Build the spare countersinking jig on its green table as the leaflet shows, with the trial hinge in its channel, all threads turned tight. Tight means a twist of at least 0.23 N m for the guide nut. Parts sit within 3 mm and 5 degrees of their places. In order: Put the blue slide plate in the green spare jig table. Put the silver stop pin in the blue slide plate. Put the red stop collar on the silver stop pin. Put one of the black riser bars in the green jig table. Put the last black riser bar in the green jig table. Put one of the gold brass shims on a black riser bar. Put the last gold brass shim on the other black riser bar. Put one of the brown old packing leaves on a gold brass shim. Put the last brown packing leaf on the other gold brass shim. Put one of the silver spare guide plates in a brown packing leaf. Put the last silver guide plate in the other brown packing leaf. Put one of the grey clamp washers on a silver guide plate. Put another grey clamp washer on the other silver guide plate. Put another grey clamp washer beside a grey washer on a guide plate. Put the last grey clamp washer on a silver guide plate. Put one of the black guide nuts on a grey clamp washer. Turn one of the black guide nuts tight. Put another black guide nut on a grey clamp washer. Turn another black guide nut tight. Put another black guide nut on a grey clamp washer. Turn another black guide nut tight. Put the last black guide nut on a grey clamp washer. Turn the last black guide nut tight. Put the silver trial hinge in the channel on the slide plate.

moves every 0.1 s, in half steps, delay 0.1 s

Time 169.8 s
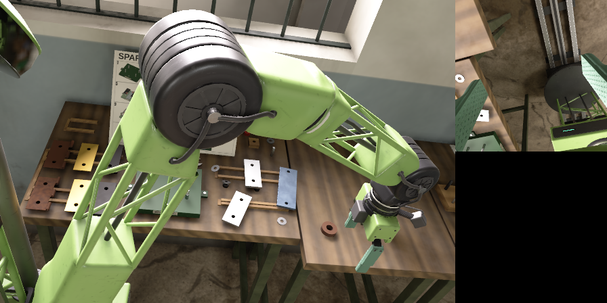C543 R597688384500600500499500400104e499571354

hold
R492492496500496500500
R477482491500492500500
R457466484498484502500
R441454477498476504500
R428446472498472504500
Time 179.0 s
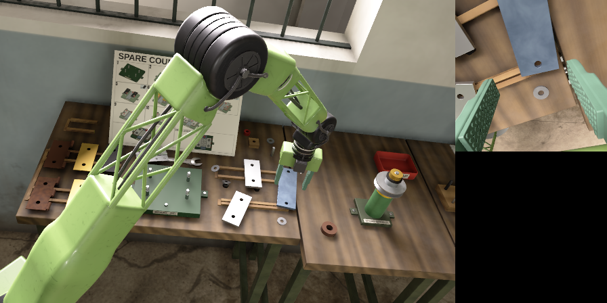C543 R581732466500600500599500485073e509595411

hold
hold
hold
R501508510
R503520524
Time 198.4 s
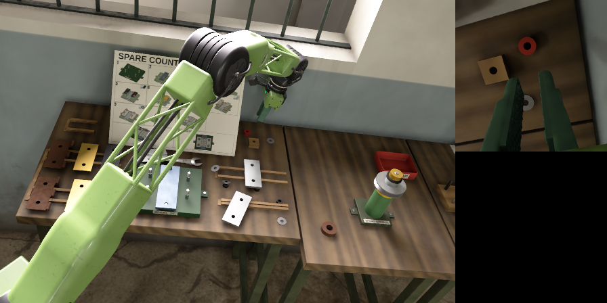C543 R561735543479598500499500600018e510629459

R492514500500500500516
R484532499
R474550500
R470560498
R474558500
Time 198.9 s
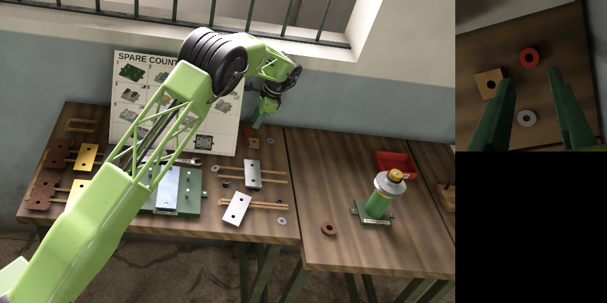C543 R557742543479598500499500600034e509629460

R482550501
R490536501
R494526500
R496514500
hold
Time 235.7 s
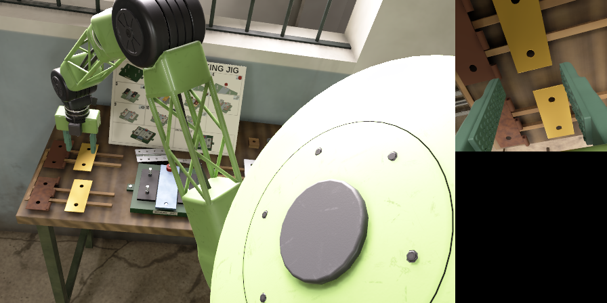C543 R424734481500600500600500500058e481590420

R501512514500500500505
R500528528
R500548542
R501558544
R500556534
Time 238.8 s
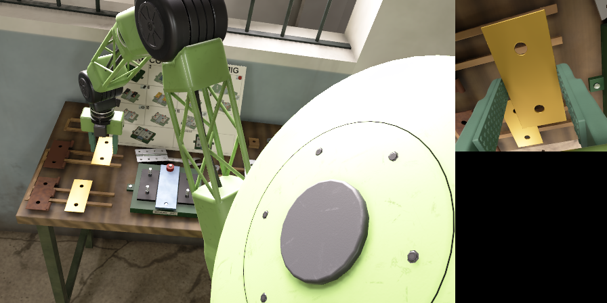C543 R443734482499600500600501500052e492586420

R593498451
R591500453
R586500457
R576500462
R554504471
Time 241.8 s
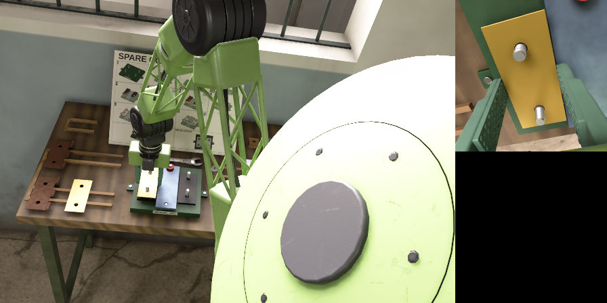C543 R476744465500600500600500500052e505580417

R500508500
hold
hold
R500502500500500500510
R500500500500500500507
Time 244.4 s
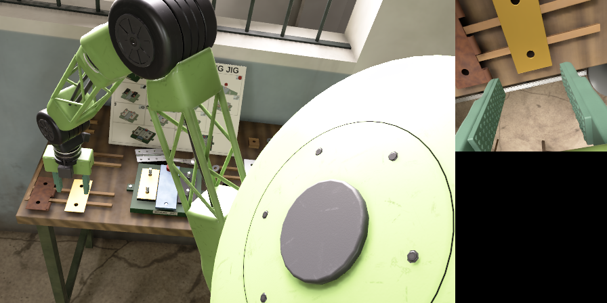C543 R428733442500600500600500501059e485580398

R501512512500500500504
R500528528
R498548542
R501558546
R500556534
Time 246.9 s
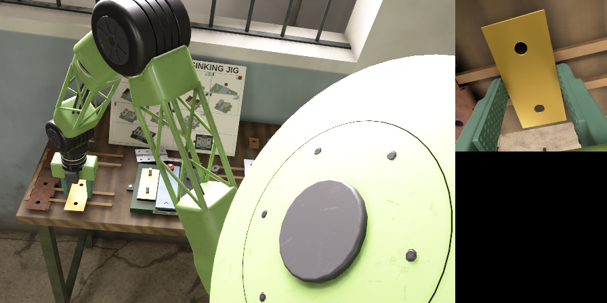C543 R428748452500600500600500501052e475589411

R514422501
R546436505
R577462514
R595484517
R601494516
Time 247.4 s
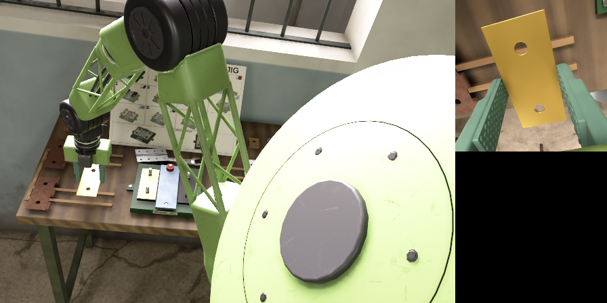C543 R439734454499600500600501501052e489580404

R603500516
R603500516
R601498516
R601500516
R601502516
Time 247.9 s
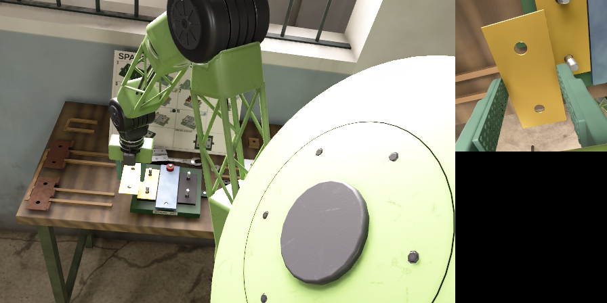C543 R466734459499600500600501501052e505576405

R603498516
R601498518
R601500516
R593500515
R583500513
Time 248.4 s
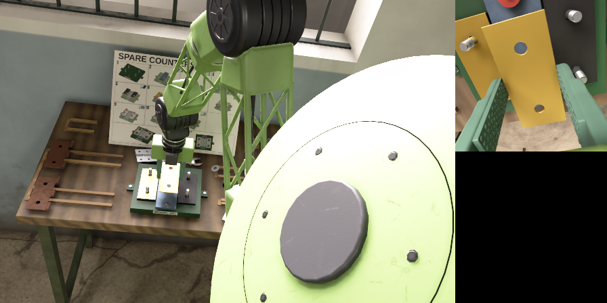C543 R493734463499600500600501501052e519573407

R559504511
R535508508
R514506503
hold
R500500500500502500500
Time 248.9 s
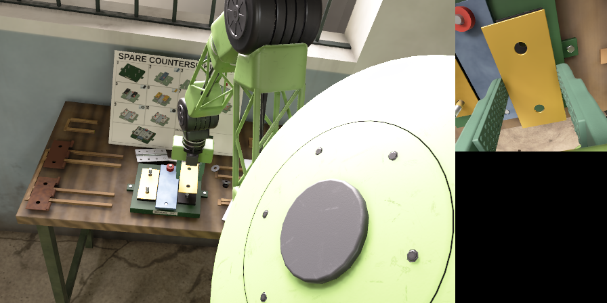C543 R505735465500600500600500501052e526573409

R500500500
R500502500
R500510500
R500520500
R500522500502500500500
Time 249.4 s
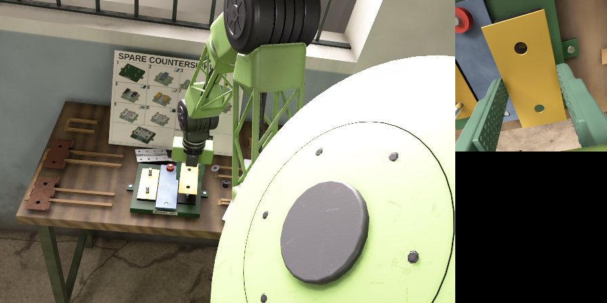C543 R505737465500600500600500500052e525573410

R500516500
R500514502
R500516502
R500516500
R500512498
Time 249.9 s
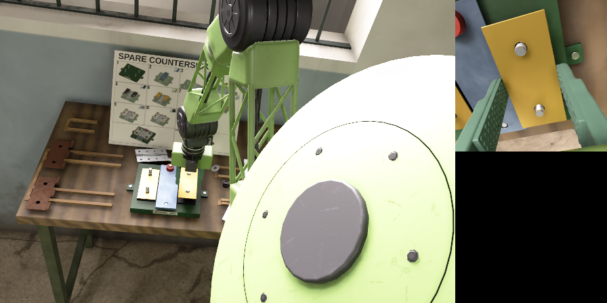C543 R505741466500600501600500500052e523575415

R500508500
R500506500
R500506500
R500504500
R500502500
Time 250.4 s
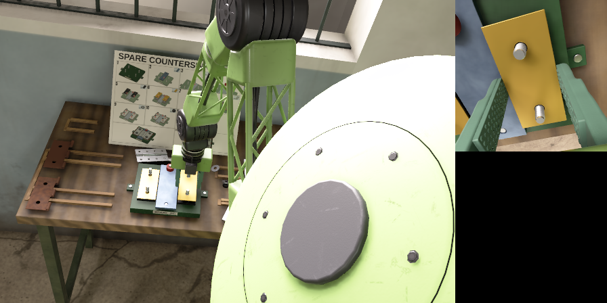C543 R505744465500600501600500500052e522576417

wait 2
R500506500
R500510500
R500512500
R500506500
hold
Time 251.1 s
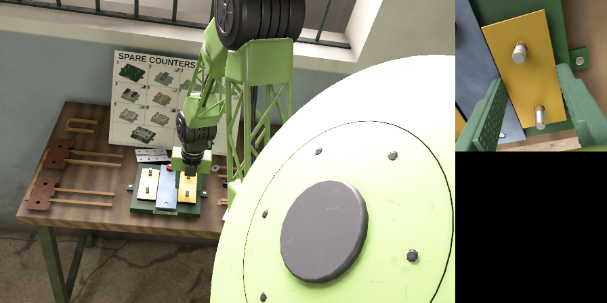C543 R505746465500600501600500500052e522577419

R500502500
hold
hold
R500502500500500502510
R500502500500500502507
R500502500500500500500
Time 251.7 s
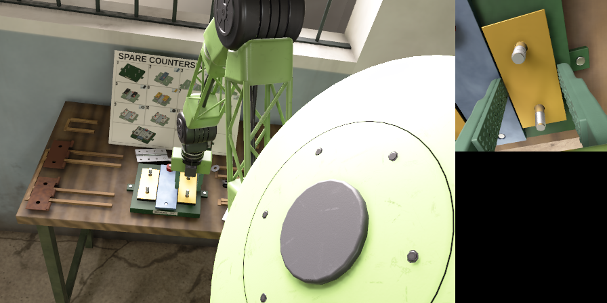C543 R505746465499600501600501500057e522577420

hold
R500494502
R500476502
R492454498
R478436493
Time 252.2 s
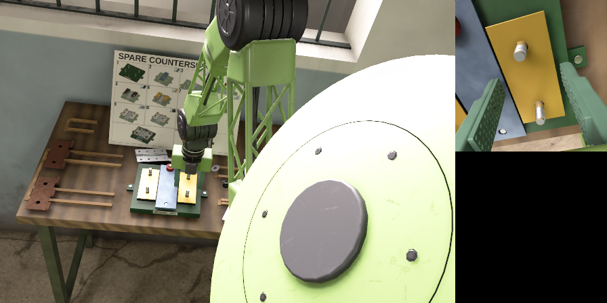C543 R504742466499600501600501500059e523576417

R451444489
R425468482
R405490479
R399498478
R398500476
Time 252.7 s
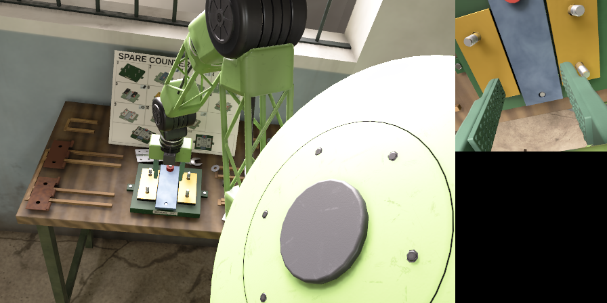C543 R487733461500600501600500500059e519572405

R398502476
R401500478
R401500478
R399502478
R399502478
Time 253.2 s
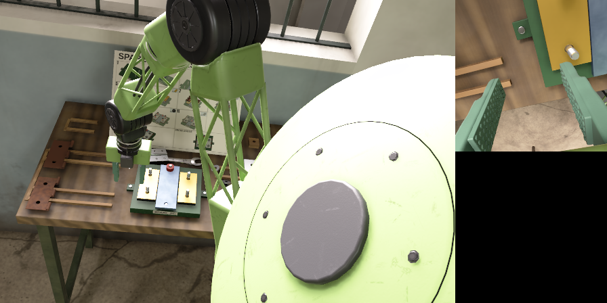C543 R460733455500600501600500500059e505575403

R399500478498498500500
R401500478
R401502478
R400500476
R399502478
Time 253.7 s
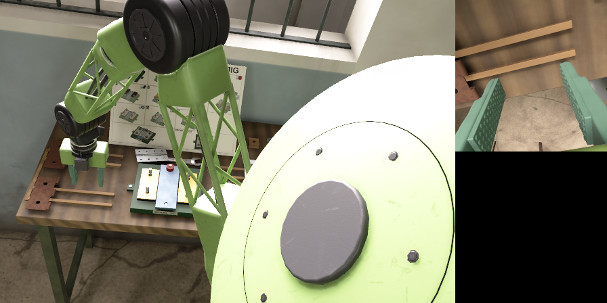C543 R433733448501600500600499501059e490579401

R399500478
R405500479
R413500481
R431500484
R451500489
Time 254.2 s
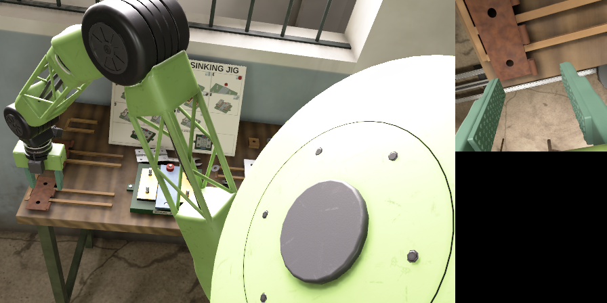C543 R408733442501600500600499501059e475584399

R474500494
hold
R498500500
R500500500
hold
R500508506500500500514
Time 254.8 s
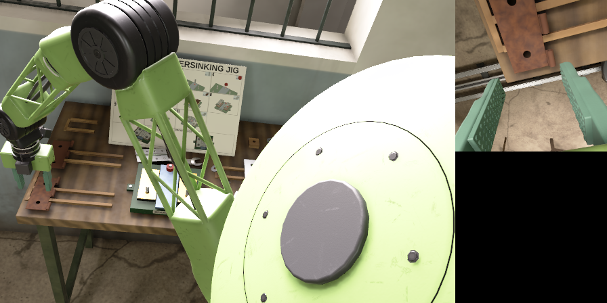C543 R403733441500600500600500501059e471586398

R501520518
R500538534
R501554546
R500558542
R499552524
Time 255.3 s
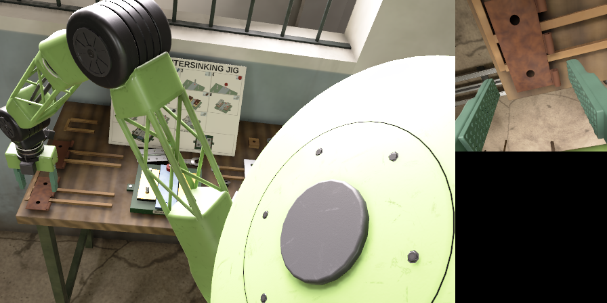C543 R403740448500600500600500501073e467591404

R500536508
R500524502
R500512500
R500508500
R500506500
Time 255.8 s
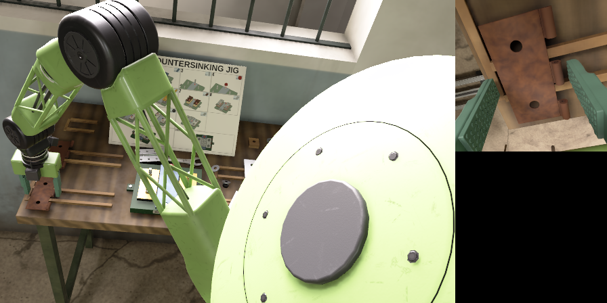C543 R403749451500600500600500501073e462595409

R500504500
R500504500
hold
hold
hold
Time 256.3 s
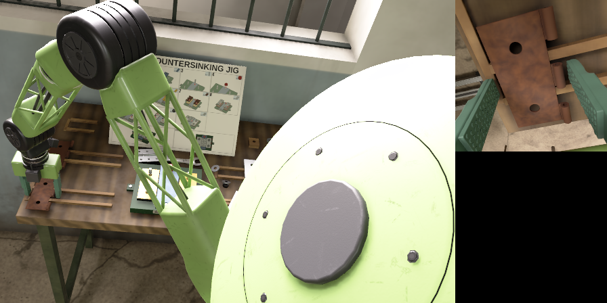C543 R403750451500600500600500501073e462596410

R500500500500500500476
hold
hold
hold
hold
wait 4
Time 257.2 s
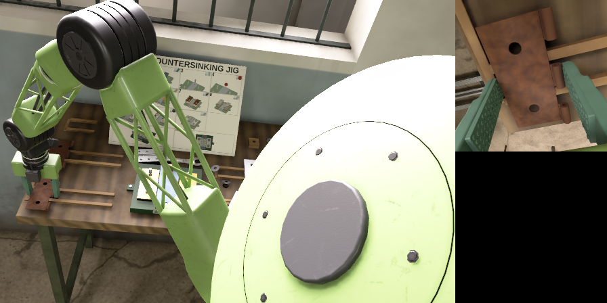C543 R403750451500600500600500501063e462596410

hold
R500496500
R500480500
R502460500
R506434502
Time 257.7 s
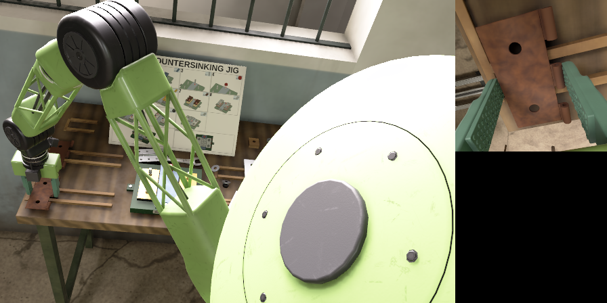C543 R403749451500600500600500501062e462595409

R516420503
R548436505
R581464509
R601486514
R605494514
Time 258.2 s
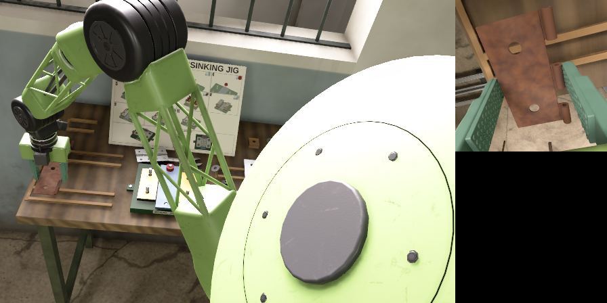C543 R413734452500600500600500501062e476586404

R605500514
R605500512
R605498514
R605498514
R605500514
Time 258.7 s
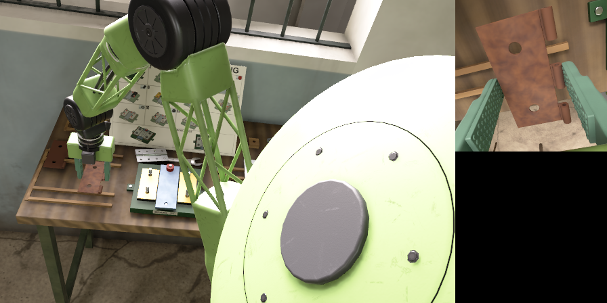C543 R441733456500600500600500501062e492579405

R603500512
R603500514
R605498512
R605498514
R605498514
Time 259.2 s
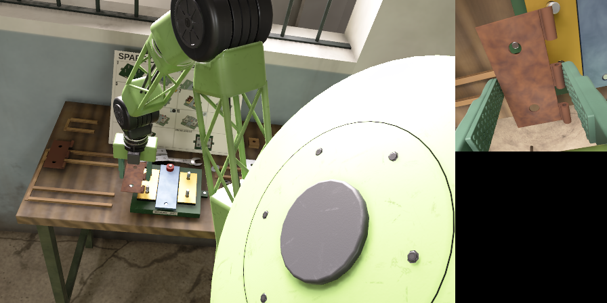C543 R469733460500600500600500501062e508575406

R605500514
R603500514
R597500512
R587500511
R561504509
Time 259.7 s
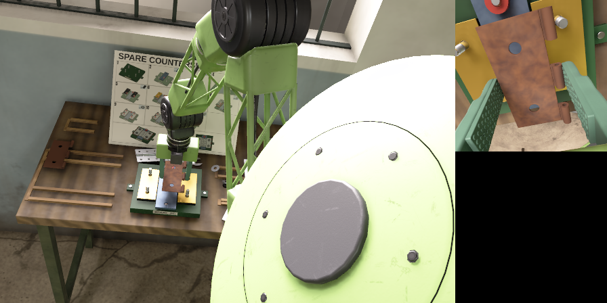C543 R497733464499600500600501501062e522572407

R536508506
R516506503
hold
hold
hold
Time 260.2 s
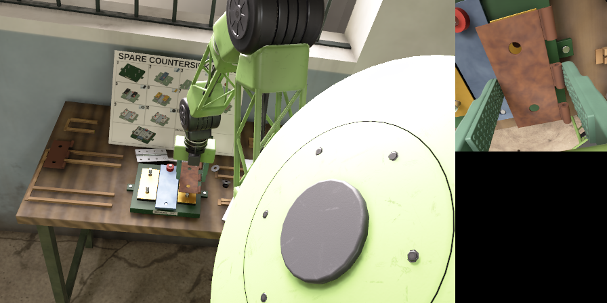C543 R506735465500600500600500501062e526572409

R500512500
R500524500
R500524500
R500514500502500502500
R500514500
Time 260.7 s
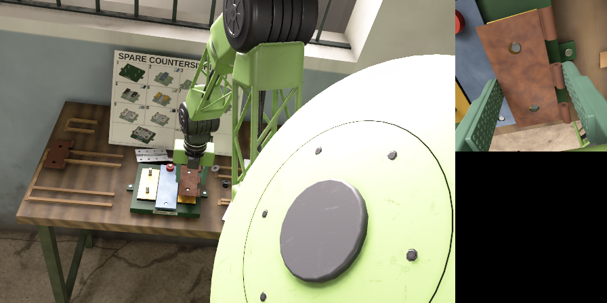C543 R506738465500600500600500501062e525574412

R500516500
R500514500
R500510500
R500508500
R500506500
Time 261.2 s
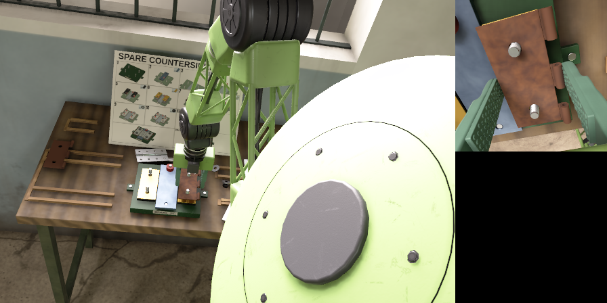C543 R506742465499600501600501501062e524575416

R500506500
R500506500
hold
hold
hold
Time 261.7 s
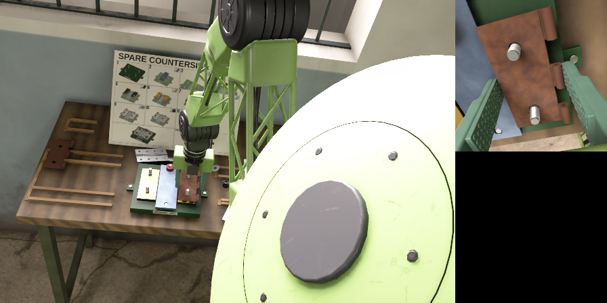C543 R506744465499600501600501501062e523576417

R500502500
R500506500
R500508500
R500506500
hold
hold
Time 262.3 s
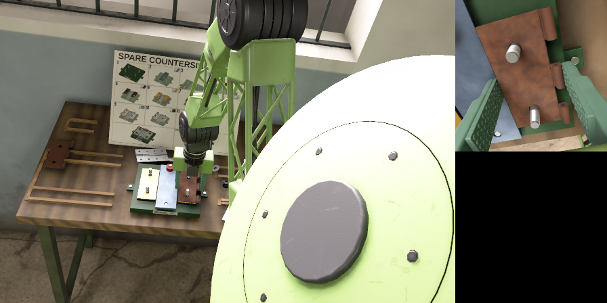C543 R506745465499600501600501501062e523577419

R500502500500500498510
R500502500500500498507
hold
hold
R500490500
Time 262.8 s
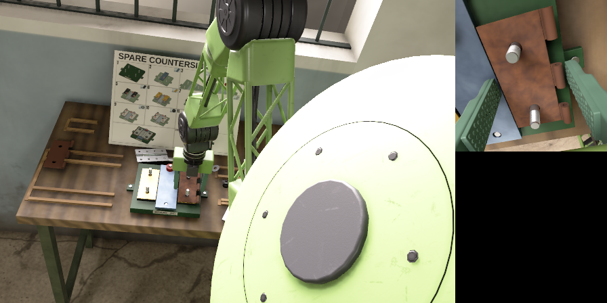C543 R506745465500600501600500501069e523577419

R500470500
R486452503
R462442506
R433450512
R409474515
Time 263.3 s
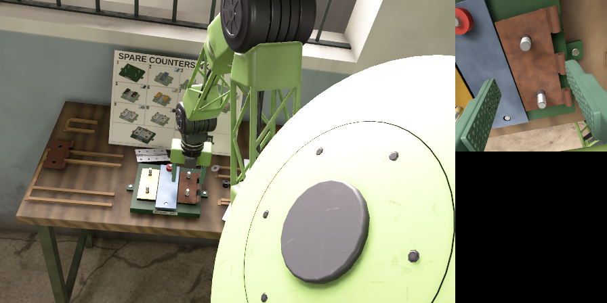C543 R502736466500600501600500501069e524573410

R393496520
R389502518
R391500518
R391500518
R391502518
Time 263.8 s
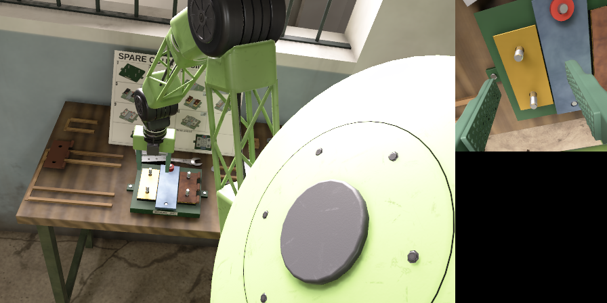C543 R475733470501600501600499501069e510576411

R389502518
R389500518
R389500518
R391500518
R391502520
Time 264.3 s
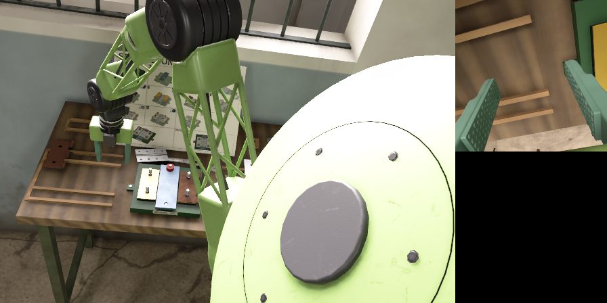C543 R446733474501600501600499501069e494583415

R391500518
R391500518
R395500518
R403502516
R421502513498500502500
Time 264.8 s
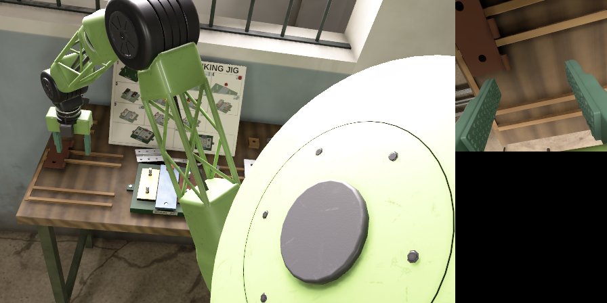C543 R417733479501600501600499501069e477591419

R444500509
R466500508
hold
hold
hold
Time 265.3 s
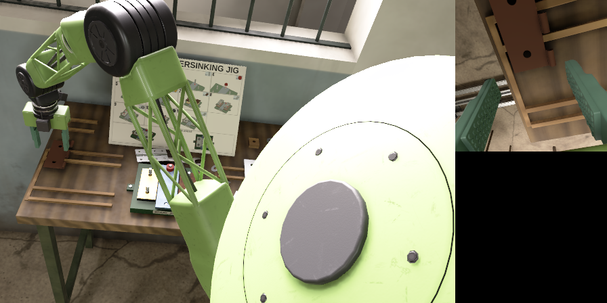C543 R403733481500600500600500501069e469597421

hold
R501514512500500500504
R500528526
R500548542
R501556546
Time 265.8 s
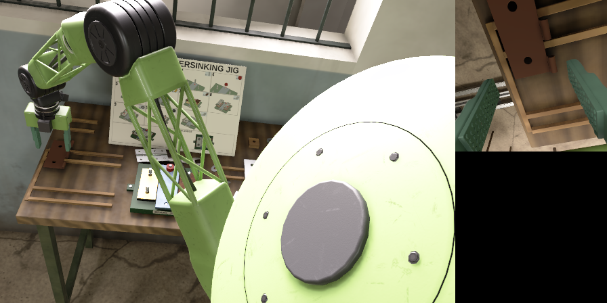C543 R403736484500600500600500501073e468599423

R500556536
R501546518
R500528504502500500500
R500518500
R500510498
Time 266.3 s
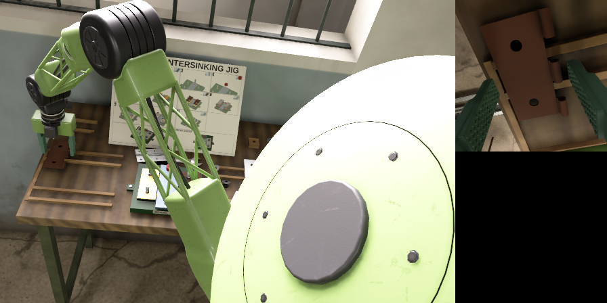C543 R403748491500600500600500501073e464606432

R500506500
R500504500
R500504500
hold
hold
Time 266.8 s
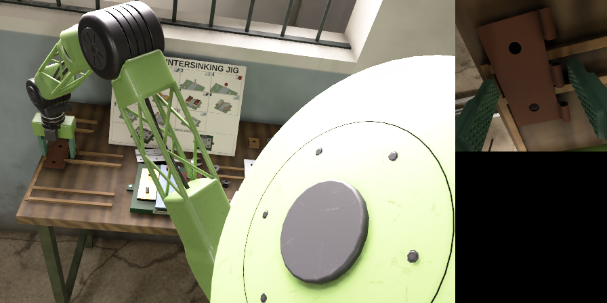C543 R403750491500600500600500501073e463607432

hold
R500500500500500500476
hold
hold
hold
hold
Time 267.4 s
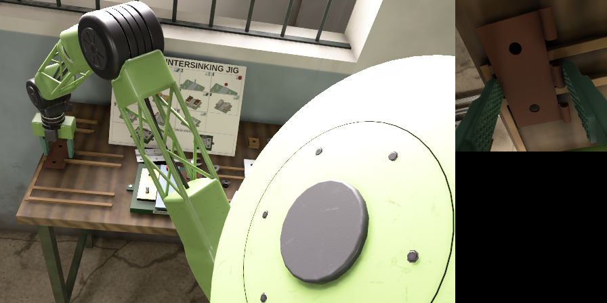C543 R403750491500600500600500501063e463607432

hold
R500496500
R500480500
R500456500
R508430498
